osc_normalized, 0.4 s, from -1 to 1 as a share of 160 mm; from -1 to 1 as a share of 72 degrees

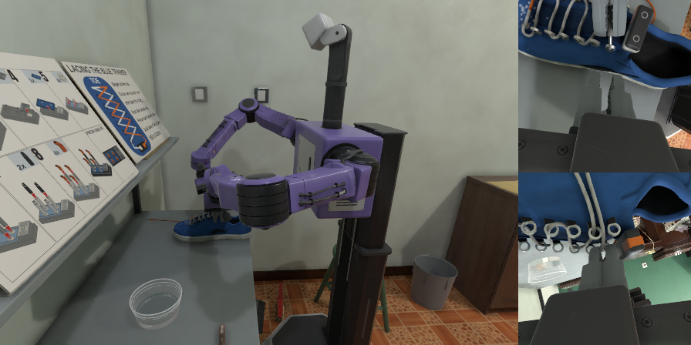R 435 -87 120, -29 68 -67, -96 -25 16, 4. L 421 -21 108, 5 -50 -87, -99 -11 1, 12. Base. Camera 379 862 567, -11 -94 -31, -99 10 2

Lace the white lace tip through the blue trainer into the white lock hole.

[-0.013, 0.043, -0.021, 0.061, 0.016, 0.001, 1.00, -0.015, -0.076, -0.032, 0.089, 0.013, 0.064, 0.75, 0.000, 0.000, 0.000]
